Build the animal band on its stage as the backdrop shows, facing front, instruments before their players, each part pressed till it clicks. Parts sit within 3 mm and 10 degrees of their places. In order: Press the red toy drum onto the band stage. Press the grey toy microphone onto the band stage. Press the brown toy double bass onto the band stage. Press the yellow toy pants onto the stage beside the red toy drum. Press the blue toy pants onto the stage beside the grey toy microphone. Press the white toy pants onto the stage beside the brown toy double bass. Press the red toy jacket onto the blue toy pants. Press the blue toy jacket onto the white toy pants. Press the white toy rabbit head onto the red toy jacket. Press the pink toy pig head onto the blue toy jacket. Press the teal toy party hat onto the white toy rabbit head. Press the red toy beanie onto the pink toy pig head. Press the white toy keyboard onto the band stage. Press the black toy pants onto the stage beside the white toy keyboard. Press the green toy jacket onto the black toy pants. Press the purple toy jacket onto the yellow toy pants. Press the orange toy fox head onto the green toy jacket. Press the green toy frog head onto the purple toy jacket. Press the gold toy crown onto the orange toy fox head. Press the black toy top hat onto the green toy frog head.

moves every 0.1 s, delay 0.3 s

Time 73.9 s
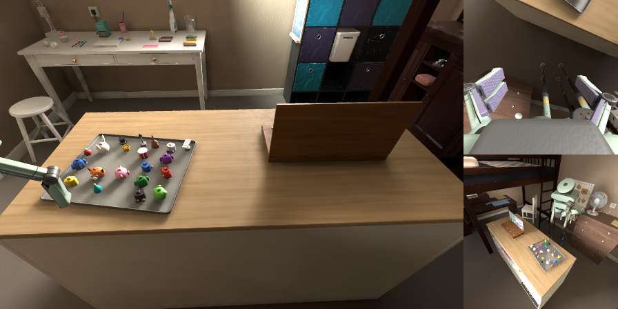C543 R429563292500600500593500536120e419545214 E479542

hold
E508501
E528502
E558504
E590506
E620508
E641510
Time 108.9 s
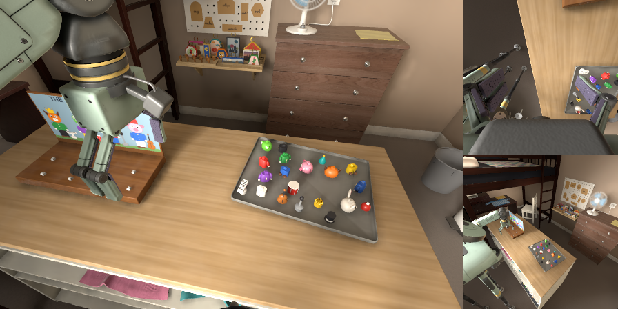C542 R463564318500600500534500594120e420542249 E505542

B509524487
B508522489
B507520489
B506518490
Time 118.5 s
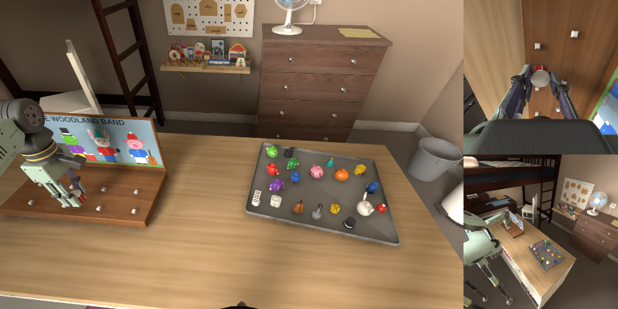C542 R393621347501600500506500600031e414567259 E505542

hold
R501500501
hold
hold
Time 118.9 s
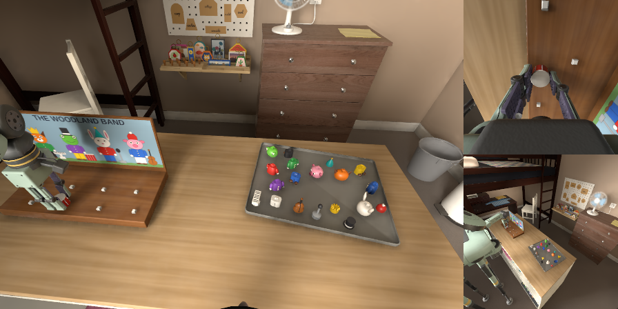C542 R384624346500600501504499600031e414569261 E505542

R500500500
hold
R499502500
R499503500
R499503500
R500503500499496500500
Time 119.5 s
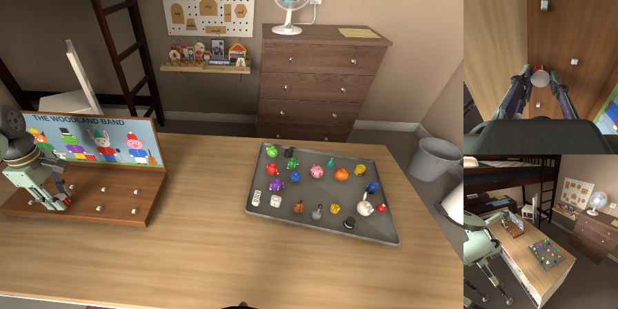C542 R384624346500600501504499600031e414569261 E505542

R500503500499488500500
R500504500500483500500
R500503500500481500500
R500503500500485500500
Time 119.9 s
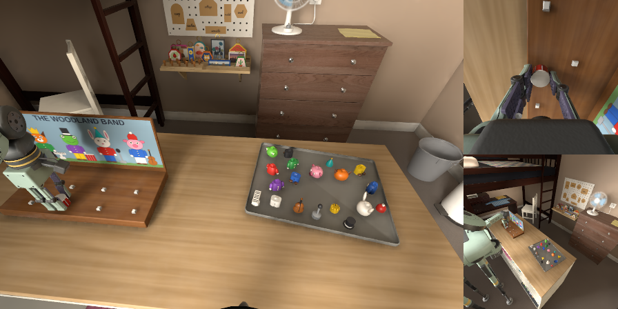C542 R383624346500600500502500600031e414569261 E505542

hold
hold
hold
R500503500500493499500
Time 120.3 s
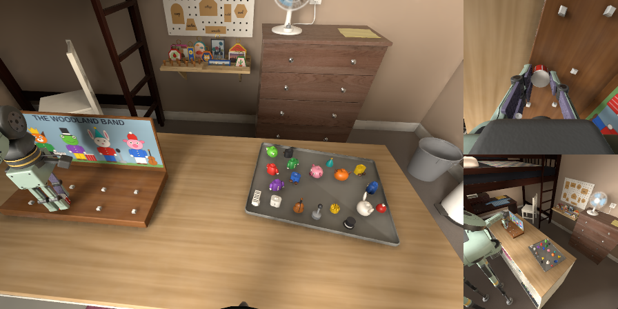C542 R383624346500600500477500597031e414568261 E505542

R500503500500481499500
R500503500499472500500
R500503500499470500500
R500503500500469500500
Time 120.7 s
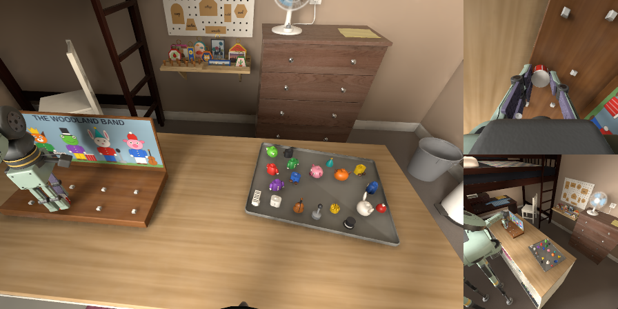C542 R383624346500600501470499595031e414568261 E505542

R501503499500468500500
R501502499500469500500
R501502499500469499500
R501502499500476499500
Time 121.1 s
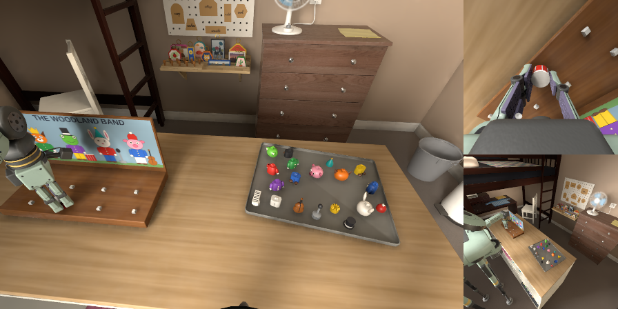C542 R383625347500600500432499573031e414568261 E505542

R501501500499487499500
hold
hold
R502502501500503500490
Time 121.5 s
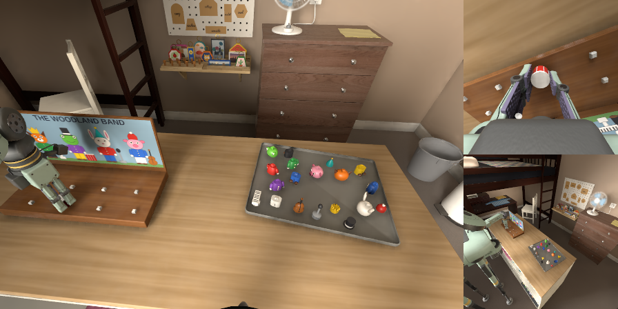C542 R383625346500600501410499543032e414567261 E505542

R502503501500505500500
R502505501500504500500
R502506500
R501507500
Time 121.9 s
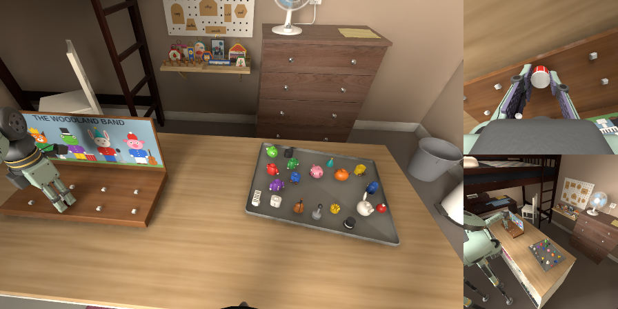C542 R383625346499600500410500544031e414567261 E505542

R501510500
R502509500500500499500
R502508500
R502504500
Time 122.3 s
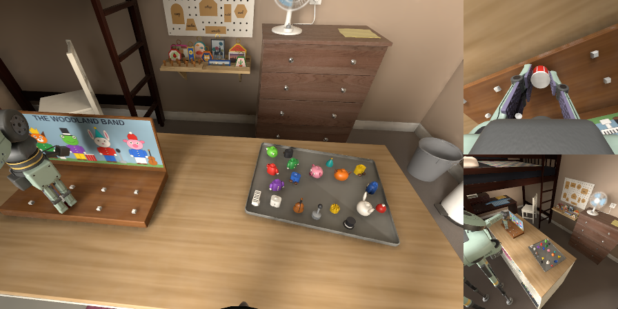C542 R383626347499600500411499546031e414568261 E505542

R502500500
R502499500
hold
hold
R500500500500500500500
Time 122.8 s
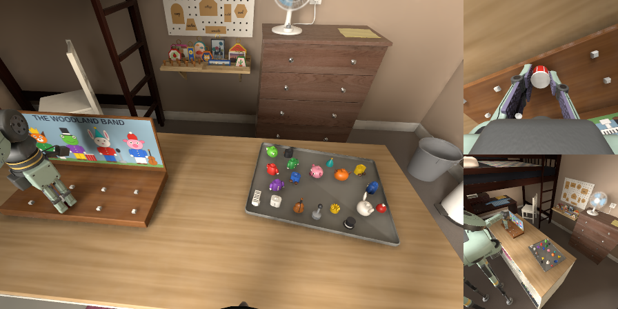C542 R383626346499600500411499546031e414567261 E505542

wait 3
R501500500500500500510
R500500500500500500506
hold
hold
R501493500500500500509
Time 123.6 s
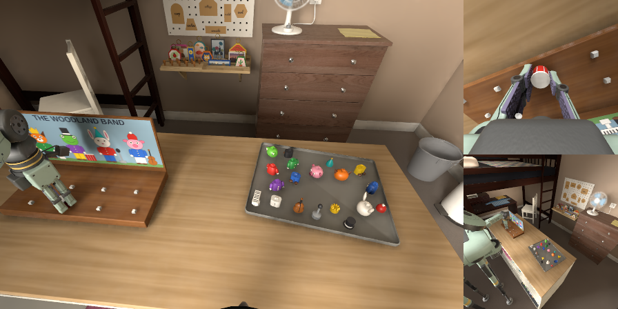C542 R383626346499600500411499546031e414567261 E505542

R503476500500500499500
R508465500
R518469499
R532479499500500500489
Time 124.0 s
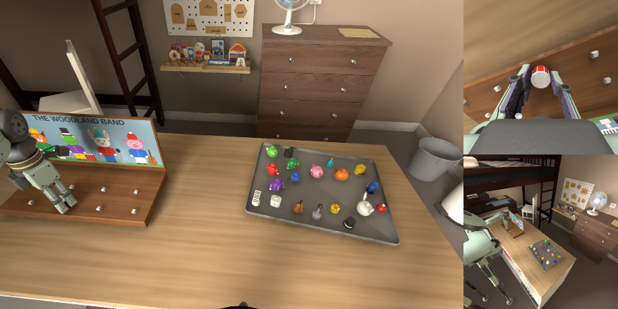C542 R383626346499600500411499546038e414567261 E505542

R547489499
R559495499
R564501499
R566505499
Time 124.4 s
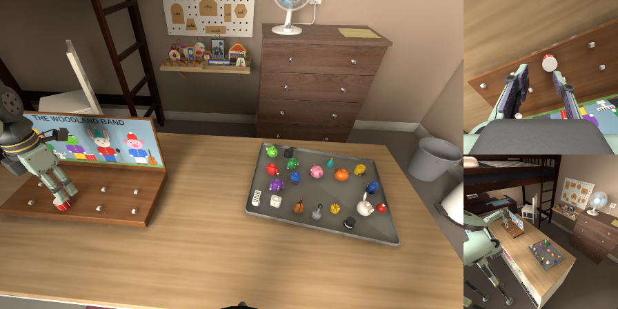C542 R391613346500600500411500546046e415560259 E505542

R567507499
R567508499
R568508498
R569507499
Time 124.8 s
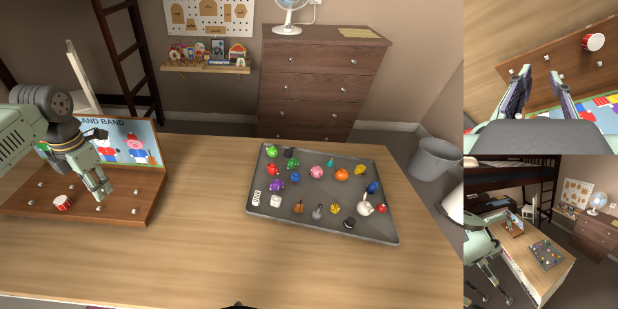C542 R418613346499600501411499546035e415557255 E505542

R569506499
R570505499
R567503499
R568501499
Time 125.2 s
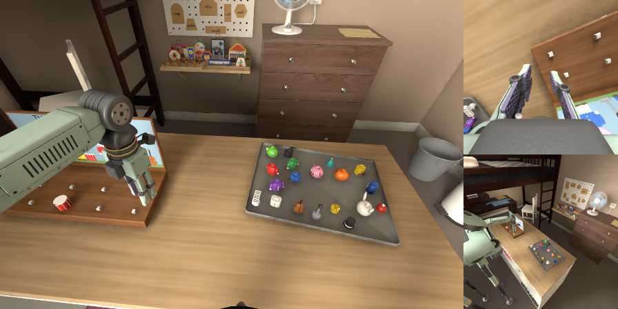C542 R446616345499600501411499546035e416555259 E505542

R567500499
R568499499
R569498499e520504550
R566497499e523511552
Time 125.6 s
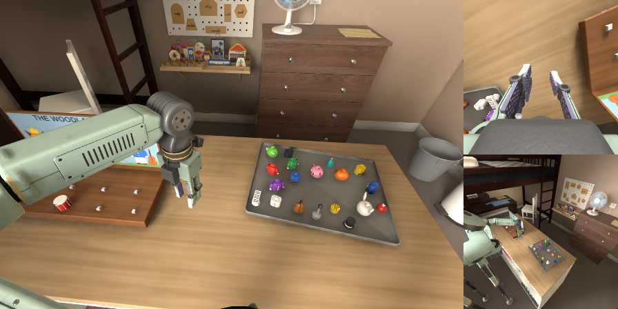C542 R475617344499600500411499546035e420551273 E505542

R568497498e531504552
R566497499
R566498499e542497547
R566499499e545510549
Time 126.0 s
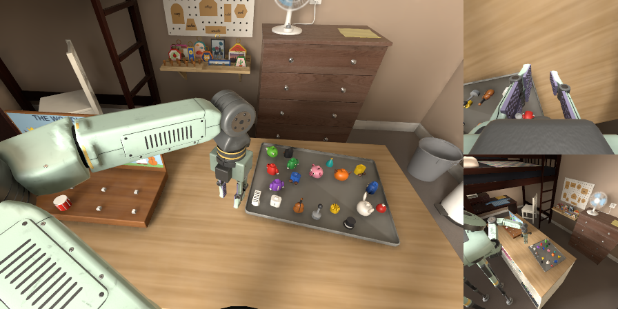C542 R505616343499600500411499546035e429551294 E505542

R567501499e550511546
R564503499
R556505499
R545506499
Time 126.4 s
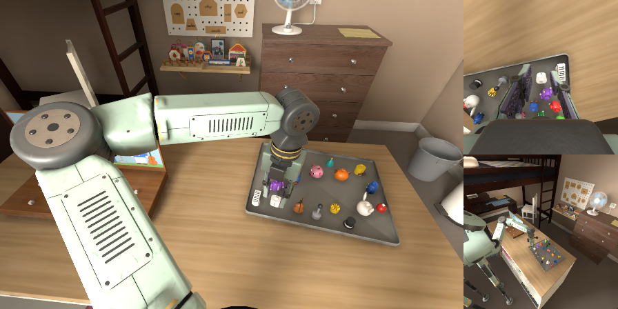C542 R533615343499600500411499546035e448551315 E505542

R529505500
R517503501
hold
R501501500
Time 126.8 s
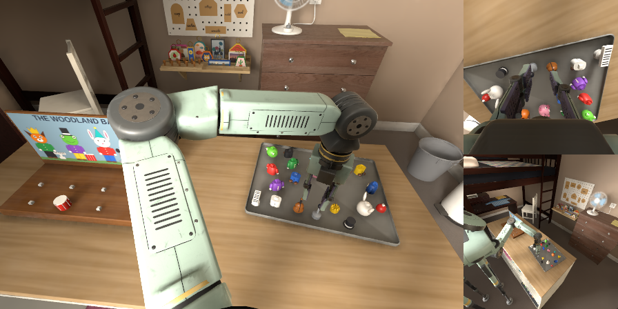C542 R558617342499600500411499546035e469552328 E505542

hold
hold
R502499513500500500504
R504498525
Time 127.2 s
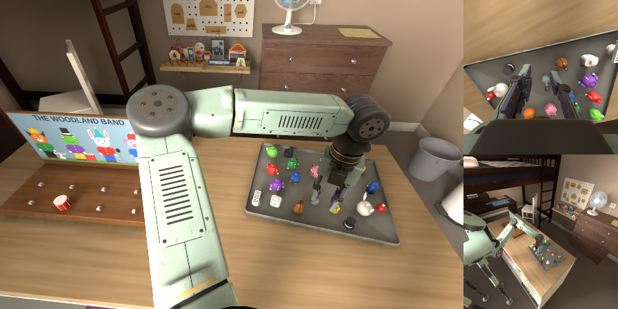C542 R562618342500600500411500546035e473552330 E505542

R505500531
R504501528
R503501517
hold
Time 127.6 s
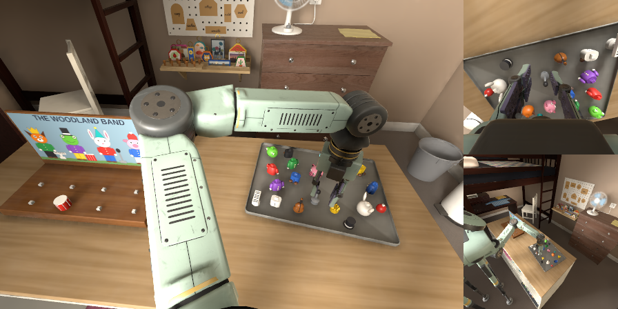C542 R563618345500600500411500546037e474552331 E505542

hold
hold
hold
hold
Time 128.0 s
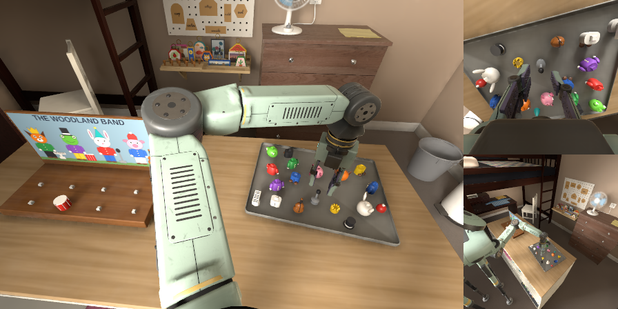C542 R565618355500600500411500546039e477554332 E505542

R500499500
hold
hold
hold
R500510500
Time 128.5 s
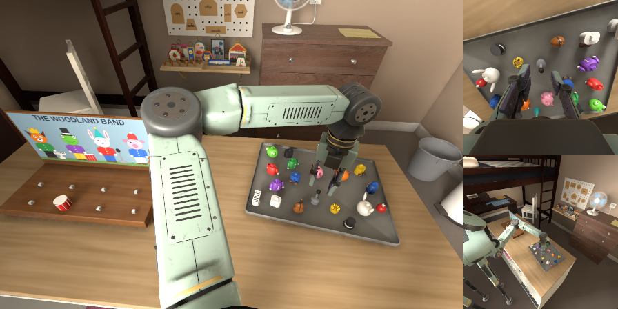C542 R565618355500600500411500546039e477554332 E505542

R500521500
R500528500
R500530500
R500525500
R500519500500501500479
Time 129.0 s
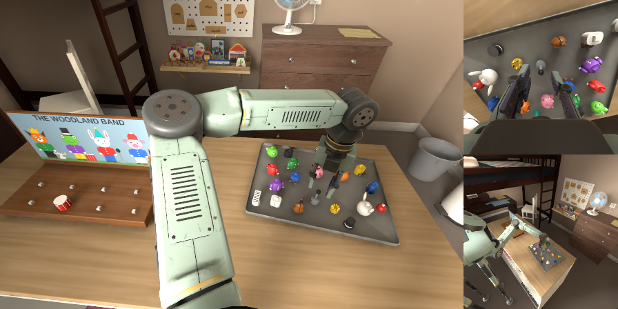C542 R565622355500600500411500546039e477555333 E505542

R500511500
R500505500
hold
hold
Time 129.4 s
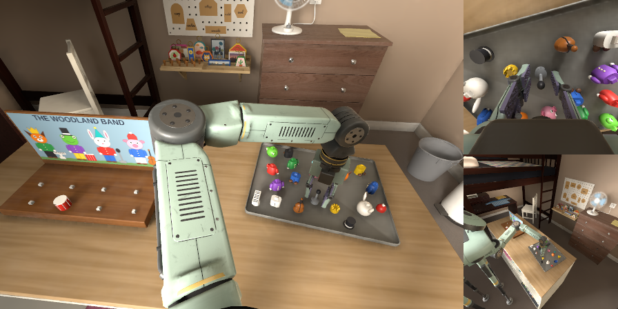C542 R564633355500600500411500546039e477560334 E505542

hold
hold
R500498500
R500496500
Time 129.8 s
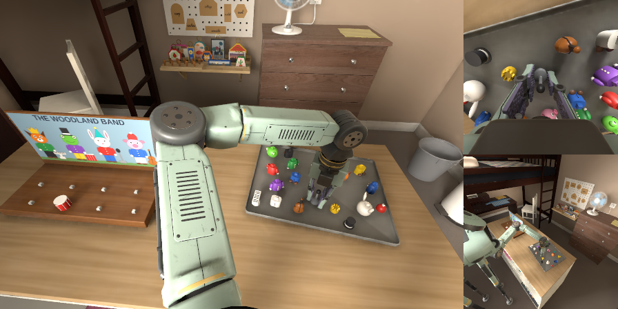C542 R564634355500600500411500547023e477561334 E505542

R500489500
R500481500
R500475500
R500473500
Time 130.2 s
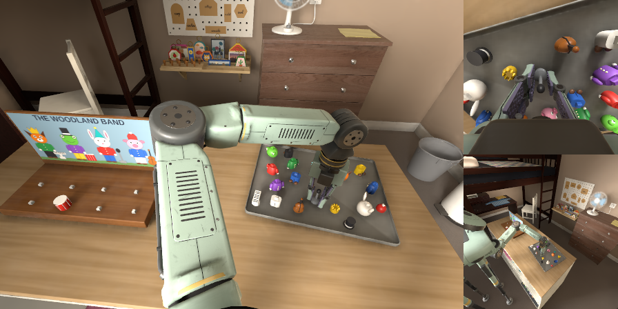C542 R564633355500600500411500547023e477561334 E505542

R500474500
R500478500
R500489500
hold
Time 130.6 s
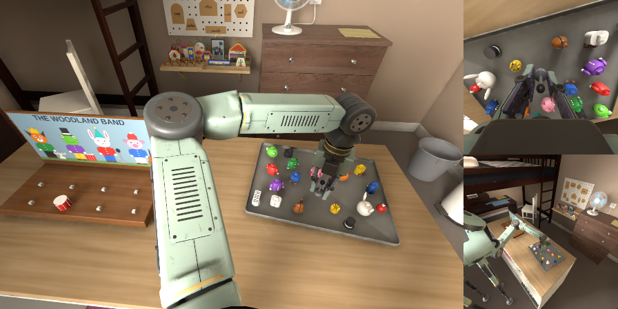C542 R565622355500600500412500547023e477556333 E505542

hold
R493497500
R484494499
R469492498
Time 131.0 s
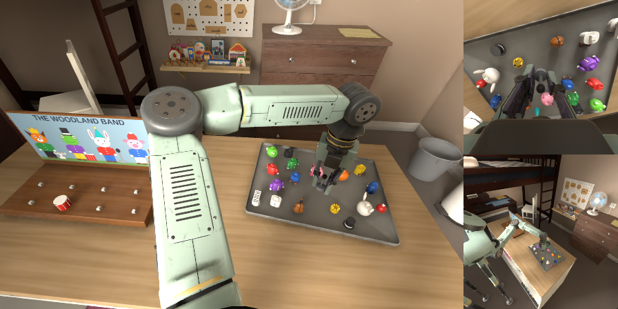C542 R564618355500600500411500547023e477553332 E505542

R455493497
R443495496e449502475
R435497495499500500500
R434499495
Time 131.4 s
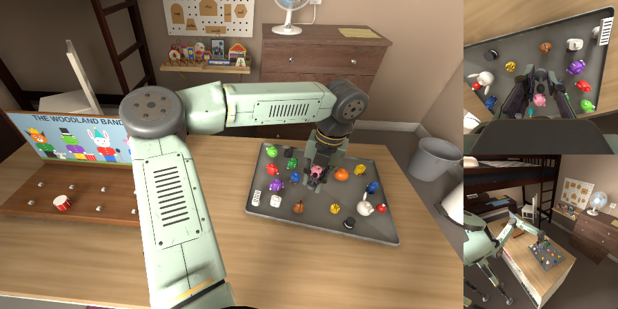C542 R555616354500600501412499547023e470552329 E505542

R433501495
R433503495
R431504495
R434504495
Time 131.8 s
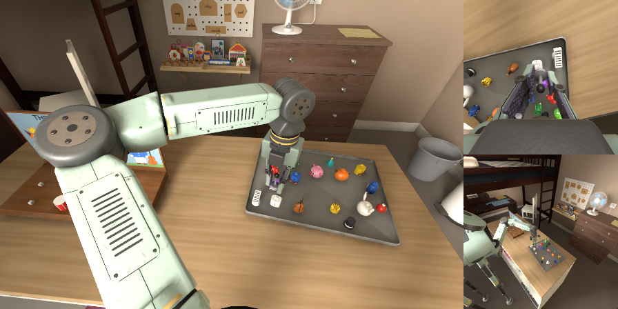C542 R531614352501600501412500547023e448553316 E505542

R434505496
R432506495
R432505495e476515455
R433505495e480514456
